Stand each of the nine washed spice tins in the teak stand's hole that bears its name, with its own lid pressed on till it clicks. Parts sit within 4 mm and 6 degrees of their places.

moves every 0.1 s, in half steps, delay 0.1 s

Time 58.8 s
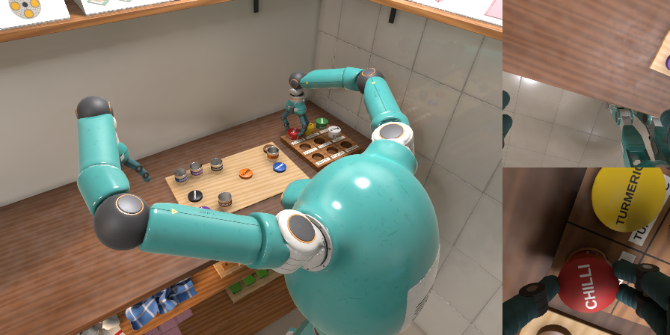C540 R546719575500600500584500445045t500469645i512530646m488532646e602640530 L415658416500600499570500572126t500575645i512426647m488426647e445611349

R500504500
R500502500
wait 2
Rt500512497i500491498m500490498
R500500500t500499500i500499500m500499500
Rt500498500i500501500m500501500
R500496500t500498500i500503500m500503500
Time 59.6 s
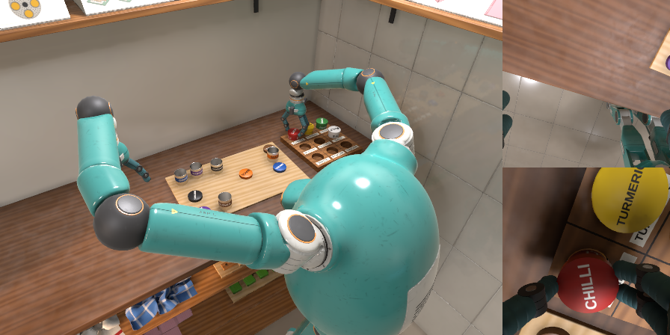C540 R546720575500600500584500445047t500467645i512531646m488533646e602641530 L415658416501600499570500572126t500575645i512426647m488426647e445611349

R494486497500498500500t500497500i500504500m500504500
R487476492500496500500t500492500i500509500m500508500
R469472481500490500500t500491500i500509500
R446478467500484500500m500505500
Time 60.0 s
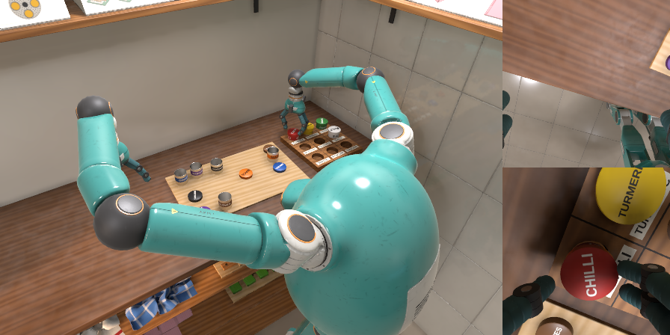C540 R544716574500600500585500447058t500462645i512536646m488538646e602639530 L415658416500600499570500572126t500575645i512426647m488426647e445611349

R426486454500482500500t500497500
R415492446498482500500
R423498451500482500500
R434502459500484500500
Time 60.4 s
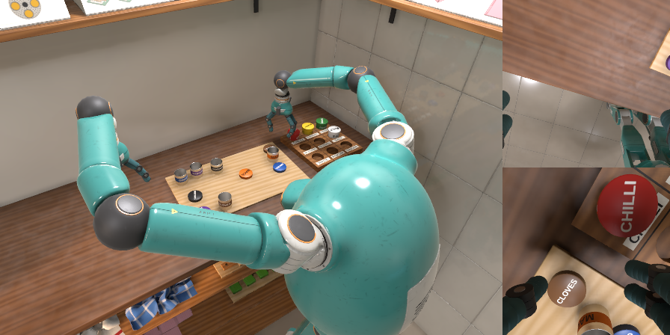C540 R528714564500600500591500460067t500457645i512541646m488541646e594638529 L415658416500600499570500572126t500575645i512426647m488426647e445611349

R454506472500486500500
R471508481500488500500
R485504492
hold
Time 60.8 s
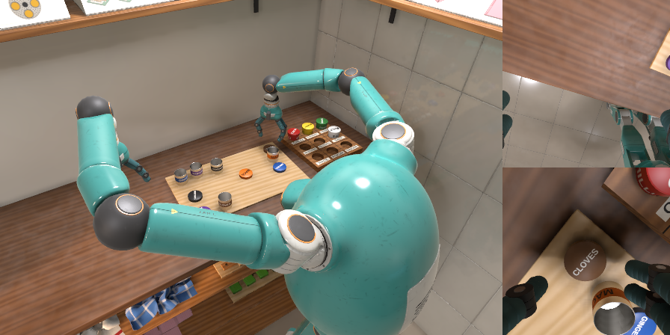C540 R518715558500600500595500469067t500457645i512541646m488541646e586640529 L415658416500600499570500572126t500575645i512426647m488426647e445611349

R500500500
hold
R500504500t500504500i500496500m500496500
R500520502t500506500
R500538502t500503500m500497500
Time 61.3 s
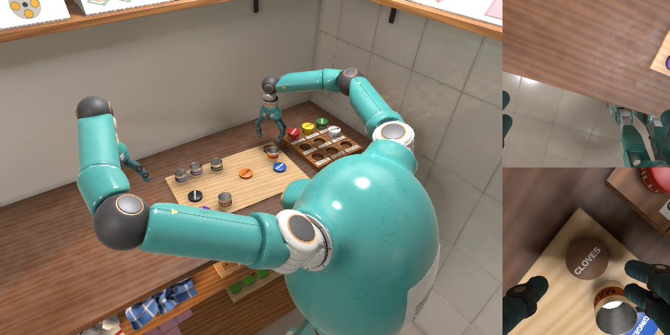C540 R518715558500600500595500469064t500459645i512540646m488540646e585640529 L415658416500600499570500572126t500575645i512426647m488426647e445611349

R500546502t500507500i500495500m500495500
R500544502t500514498i500488499m500488499
R500540502t500500501i500499500m500499500
R500534500t500496500
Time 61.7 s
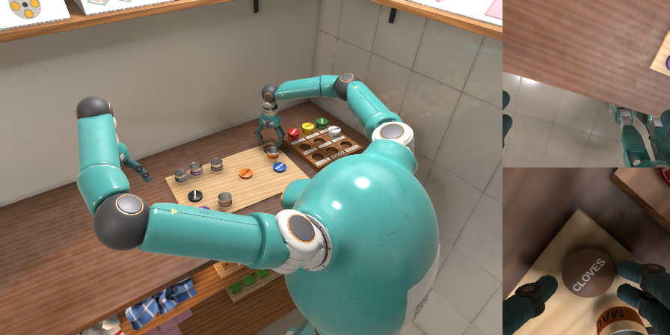C540 R518725559500600500595500469046t500469645i512532646m488532646e584645529 L415658416500600499570500572126t500575645i512426647m488426647e445611349

R500524500t500492501
R500514500
hold
hold
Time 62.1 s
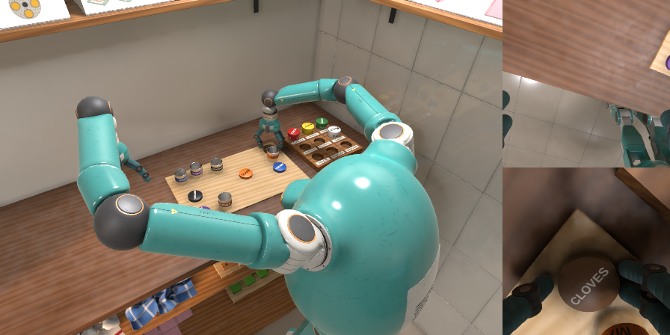C540 R518730558500600500595500469056t500462645i512536646m488536646e583648529 L415658416500600499570500572126t500575645i512426647m488426647e445611349

hold
Rt500505500i500495500m500495500
hold
Rt500505500
Rt500505500i500496500m500495500
Rt500500499i500496500m500501500
Rt500504499i500498500m500498500
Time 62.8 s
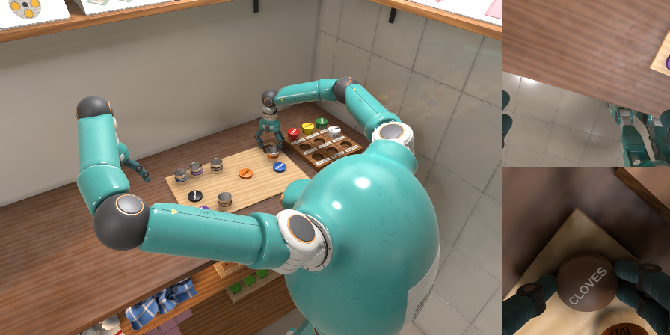C540 R518730558500600500595500469049t500466646i512532646m488533647e583648529 L415658416500600499570500572126t500575645i512426647m488426647e445611349

Rt500513497i500492499m500491499
Rt500522494i500486497m500484497
R500492500t500524493i500483496m500481496
R500476500t500523493i500482495m500480495
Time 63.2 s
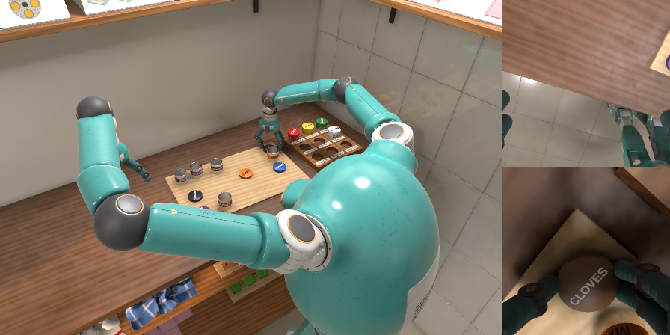C540 R518729558500600500595500469046t500469645i512531646m488533647e583648529 L415658416501600499570500572126t500575645i512426647m488426647e445611349

R500454500i500481495e504468499
R498436498500502500500
R488432476
R473444443
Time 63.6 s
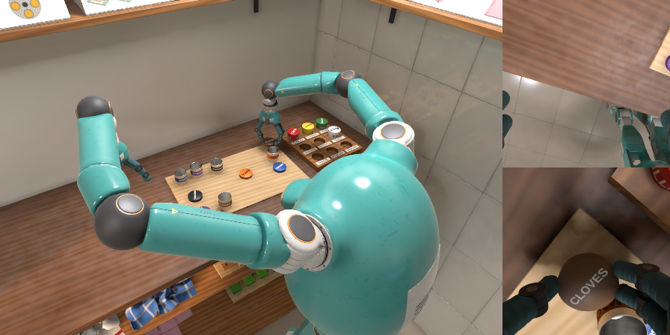C540 R518718558500600500595500468045t500469645i512530646m488532646e584642529 L415658416500600499570500572126t500575645i512426647m488426647e445611349

R458460420500502498500
R452478409
R450492405500502500500
R450498405498504500500
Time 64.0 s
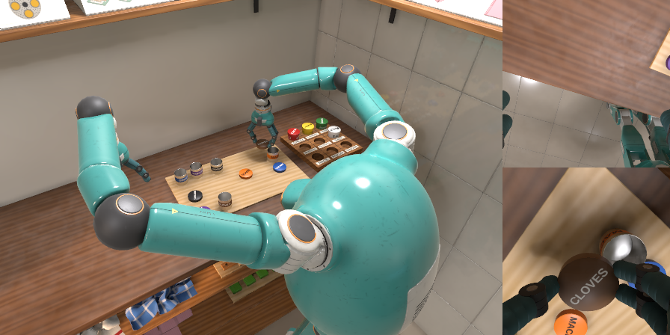C540 R509711540500600501594500467045t500469645i512530646m488532646e581636527 L415658416501600499570500572126t500575645i512426647m488426647e445611349

R450500405
R449500403500502500500
R448500405500502500500
R450500405e441492476
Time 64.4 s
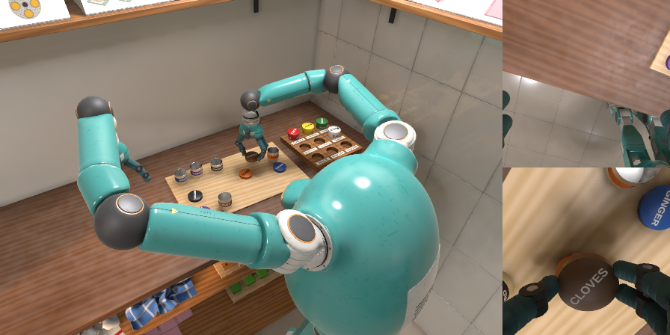C540 R497711519500600500594500465045t500469645i512530646m488532646e572635525 L415658416500600499570500572126t500575645i512426647m488426647e445611349

R450500405500502500500
R450500405
R448500405500502502500
R450502405
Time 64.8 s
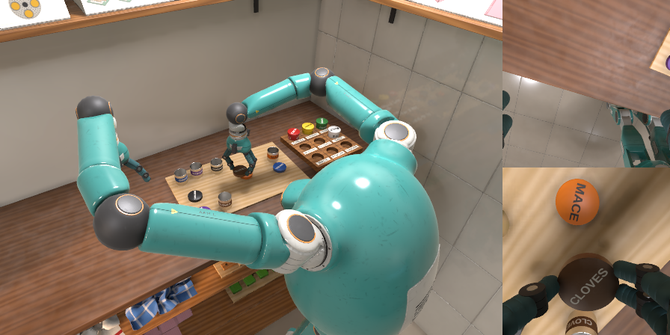C540 R486711497500600500593500463045t500469645i512530646m488532646e558634518 L415658416500600499570500572126t500575645i512426647m488426647e445611349

R453502412498504500500
R460502423
R471504443500502500500
R478506458
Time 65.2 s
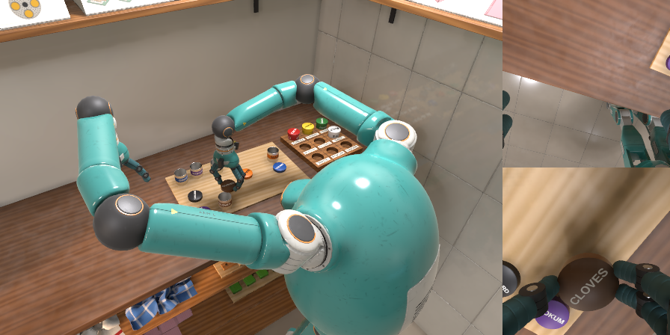C540 R477711479500600500592499461045t500469645i512530646m488532646e544635509 L415658416500600499570500572126t500575645i512426647m488426647e445611349

R488504476
R495502491500500502500
R498500500
hold
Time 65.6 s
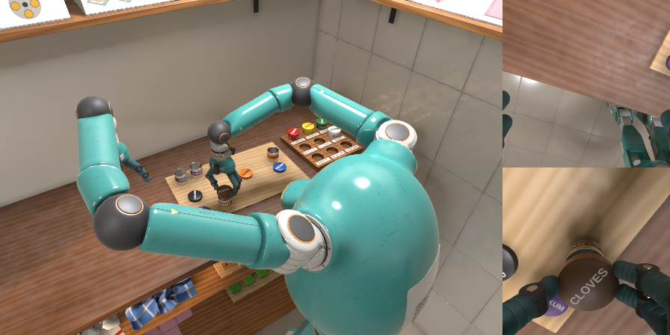C540 R474712474500600500592500461045t500469645i512530646m488532646e540636505 L415658416500600499570500572126t500575645i512426647m488426647e445611349

hold
R499506504494500501500
R499510506490500500500
R499512506
R500514502
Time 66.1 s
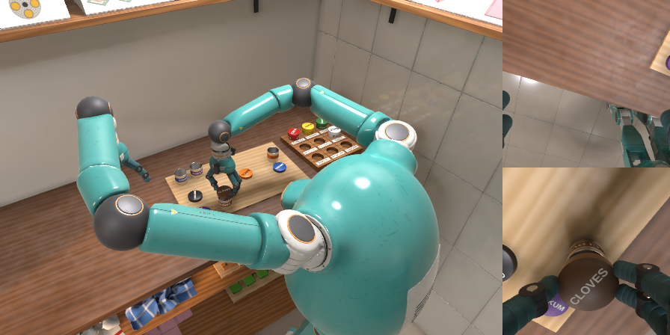C540 R474713475499600496592499461045t500469645i512530646m488532646e541638507 L415658416500600499570500572126t500575645i512426647m488426647e445611349

R500516500
R500516500
R500518500
R500518500
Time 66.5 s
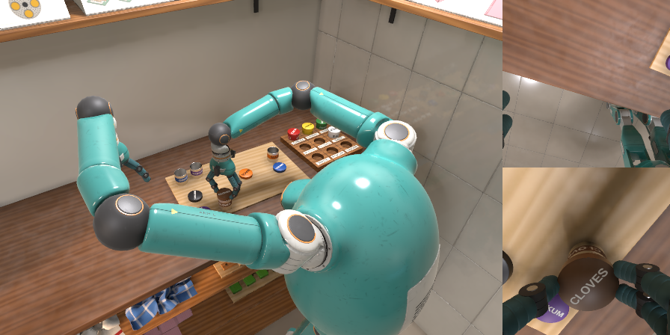C540 R474716475500600495592499461045t500469645i512530646m488532646e541640507 L415658416500600499570500572126t500575645i512426647m488426647e445611349

R500520500
R500520500
R500518500
R502520500
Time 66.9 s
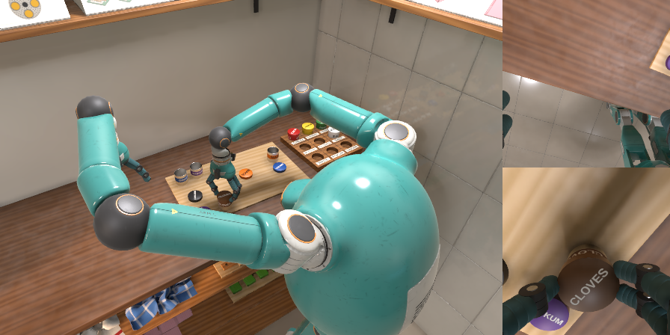C540 R474720475499600495592499461045t500469645i512530646m488533646e541642506 L415658416500600499570500572126t500575645i512426647m488426647e445611349

hold
hold
hold
hold
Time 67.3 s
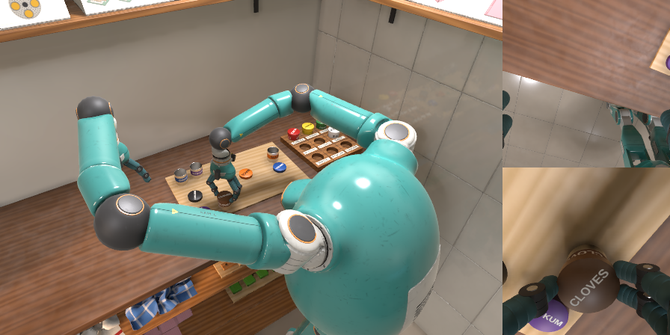C540 R474720475499600495592499461045t500469645i512530646m488533646e541642506 L415658416501600499570500572126t500575645i512426647m488426647e445611349

R504500503504500499500
R509484506511500498500
R525472522
R540460539
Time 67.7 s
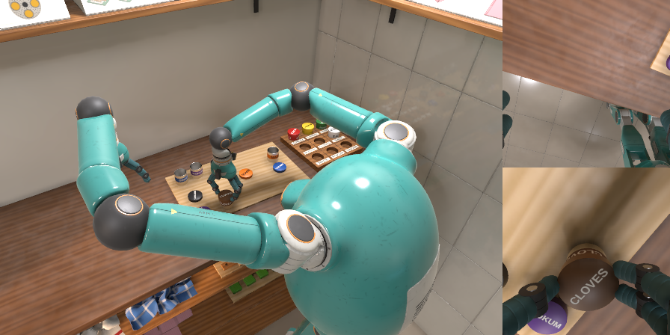C540 R475718476500600500592500461045t500469645i512530646m488532646e541640506 L414658416501600499570500572126t500575645i512426647m488426647e445611349

R560464556
R571476564e575470548
R576486571
R576490571
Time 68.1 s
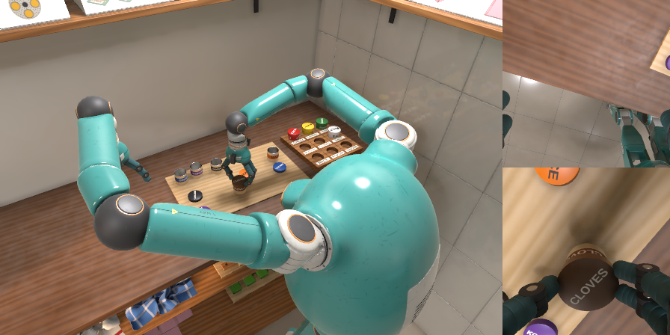C540 R489711489499600500592500461045t500469645i512530646m488532646e554634516 L415658416500600499570500572126t500575645i512426647m488426647e445611349

R578498571
R578500571
R578500571
R578500571
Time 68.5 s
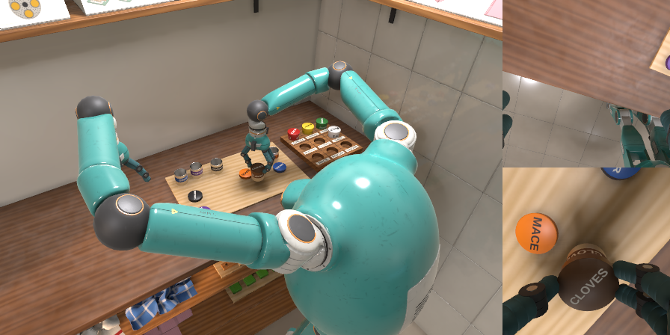C540 R506711505500600500592500461045t500469645i512530646m488532646e573631525 L415658416500600499570500572126t500575645i512426647m488426647e445611349

R578500571
R578502571e584492507
R576500571e581490503
R576500571e577494498
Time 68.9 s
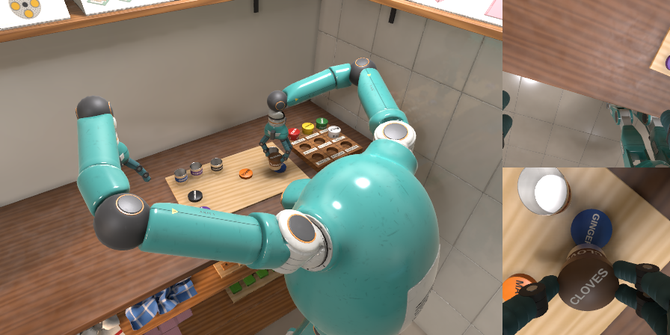C540 R524710521500600500592500461045t500469645i512530646m488532646e593630528 L415658416500600499570500572126t500575645i512426647m488426647e445611349

R578504571
R576498571
R578502571
R576500571
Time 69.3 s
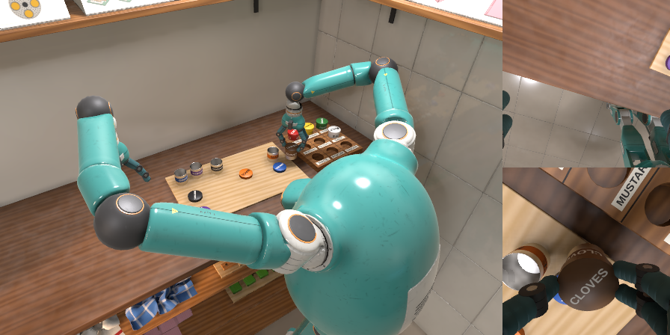C540 R541711537500600500592500461045t500469645i512530646m488532646e610630527 L415658416500600499570500572126t500575645i512426647m488426647e445611349

R576500571
R576500571
R576500571
R574502569
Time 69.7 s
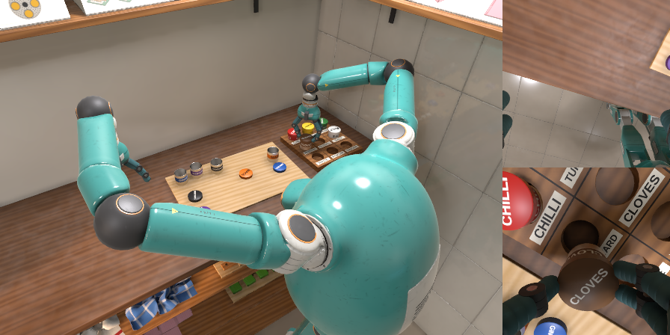C540 R558711553500600500592500461045t500469645i512530646m488532646e622630524 L415658416500600499570500572126t500575645i512426647m488426647e445611349

R565502561
R555502551e517498493
R540504539e509496495
R526504524
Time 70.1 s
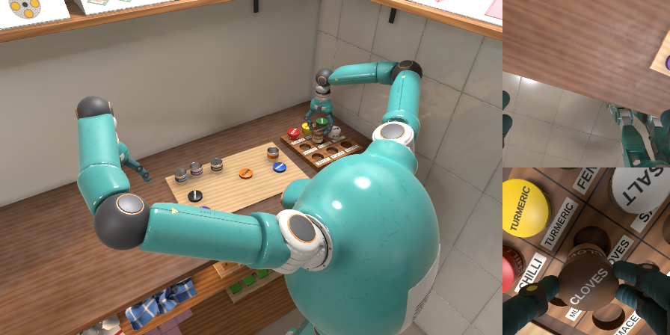C540 R572711565500600500592500461045t500469645i512530646m488532646e628631522 L415658416501600499570500572126t500575645i512426647m488426647e445611349

R512502512
hold
hold
hold
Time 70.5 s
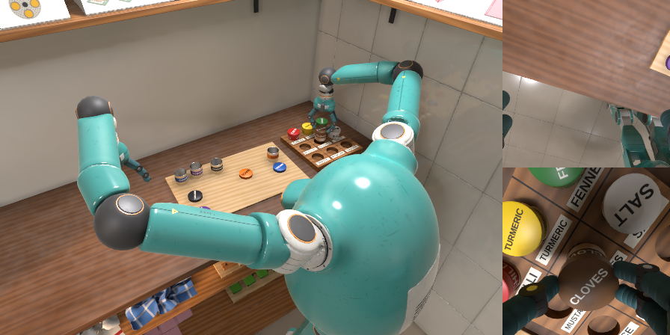C540 R574712568501600500592500461045t500469645i512530646m488532646e629631522 L415658416500600499570500572126t500575645i512426647m488426647e445611349

hold
R498504502493500503500
R498508502487500504500
R500510502
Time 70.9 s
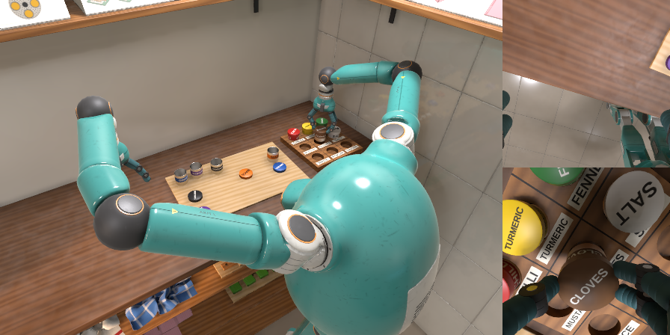C540 R574712568499600497592499461045t500469645i512530646m488532646e628631522 L415658416500600499570500572126t500575645i512426647m488426647e445611349

R500512502
R500516500
R500520498
R500522500
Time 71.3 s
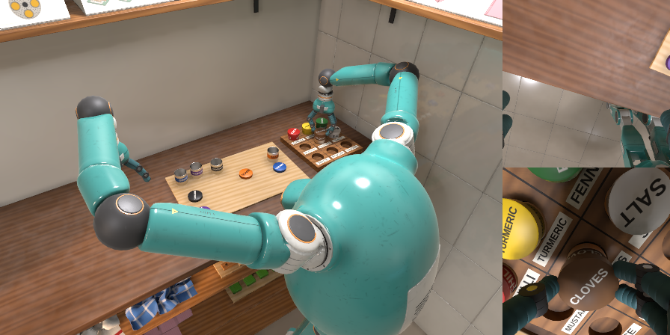C540 R574716568499600495592499461045t500469645i512530646m488532646e627632523 L415658416500600499570500572126t500575645i512426647m488426647e445611349

R500520500
R500514500
R500508500
R500506500
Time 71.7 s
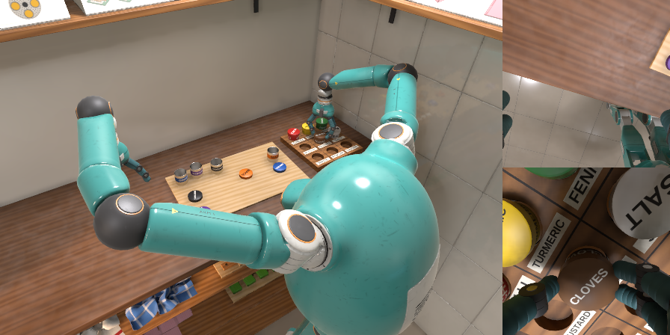C540 R574719568499600495592499461045t500469645i512530646m488532646e626634524 L415658416500600499570500572126t500575645i512426647m488426647e445611349

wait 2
R500500500t500518495i500487497m500486497
Rt500506499i500495499m500495499
R500498500t500499500i500501500m500501500
R500496500t500498500i500502500m500502500
R498486498506500499500t500497500i500503500m500503500
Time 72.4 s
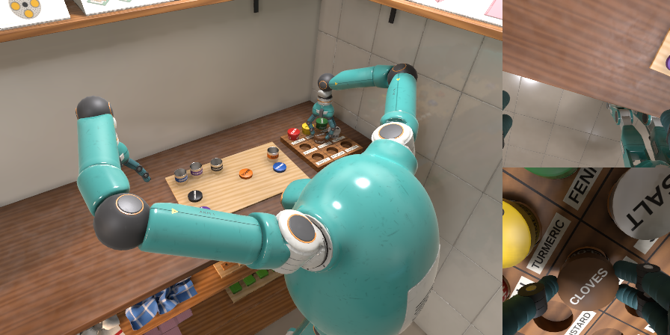C540 R574720568499600495592499461047t500468645i512531646m488533646e626634524 L415658416501600499570500572126t500575645i512426647m488426647e445611349

R497476493511502498500t500497500i500504500m500504500
R489468478508504499500t500491500i500509500m500508500
R478468460502504498500t500492500m500506500
R468474444500504498500
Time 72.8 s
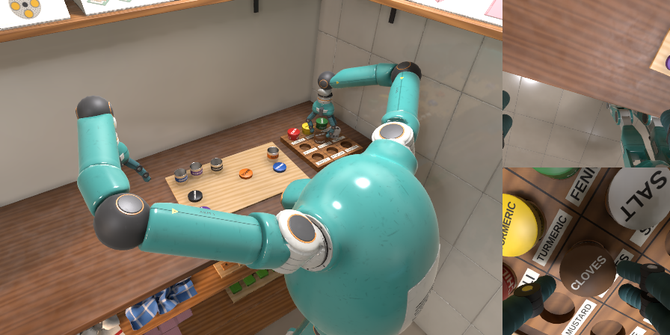C540 R573715566500600500591500459056t500463645i512536646m488537646e629631522 L415658416500600499570500572126t500575645i512426647m488426647e445611349

R460482431500504500500
R457490424500504500500
R459498425498506500500e489490502
R464502434498506500500
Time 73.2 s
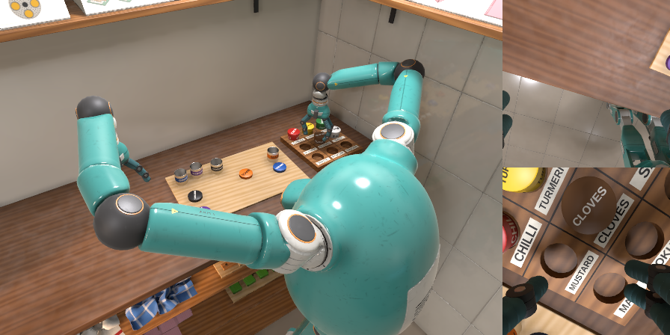C540 R564711551500600501590500457066t500458645i512541646m488541646e629629521 L415658416501600499570500572126t500575645i512426647m488426647e445611349

R468504444500504500500
R476504460500502500500
R484506473498502500500
R494504487
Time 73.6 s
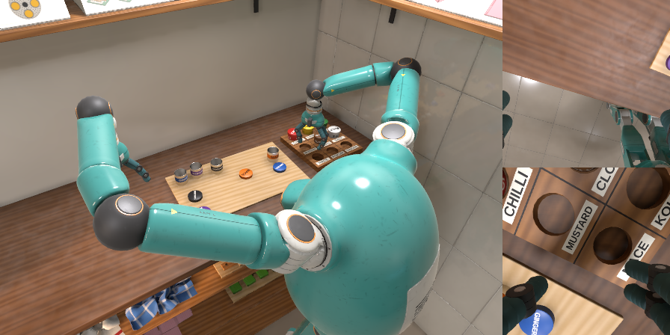C540 R558711539500600501589500454066t500457645i512541646m488541646e627628522 L415658416500600499570500572126t500575645i512426647m488426647e445611349

hold
hold
R500500500 B500500501
B501502509
B503506523
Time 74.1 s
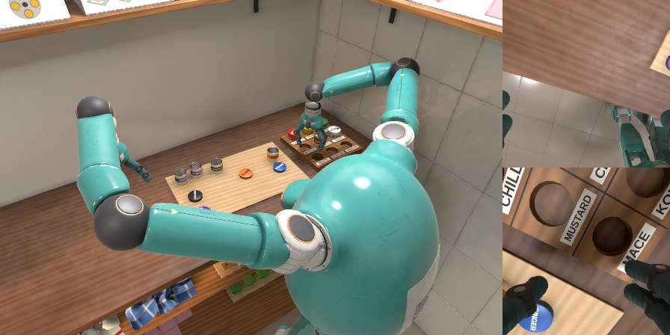C540 R557712537500600500588500453066t500457645i512541646m488541646e626629523 L415658416500600499570500572126t500575645i512426647m488426647e445611348

B504510540
B505513553
B506515562
B506516566
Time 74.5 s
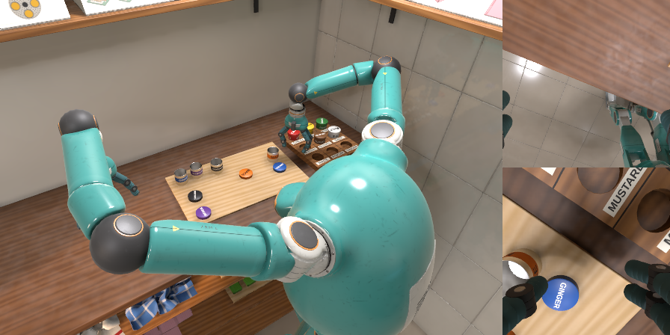C540 R538712534500600500593500463066t500457645i512541646m488541646e608629527 L410658398500600499561500579126t500575645i512426647m488426647e448611334

B506516565
B506516562
B505513553
B504510541
